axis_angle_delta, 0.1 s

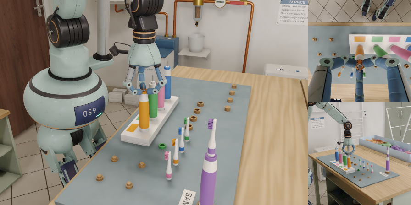R 390 -50 157, -1 -1 -100, 17 99 -1, 16, tips 0 -17 132, 14 8 131, -13 7 132. Base. Camera 895 -604 486, -58 69 -43, 76 64 0

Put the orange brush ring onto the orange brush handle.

position: 0.0 0.0 0.0; gripper: 0.1; thumb: 0.0 0.3 -0.2; index: -0.5 -0.3 -0.3; middle: 0.5 -0.2 -0.3
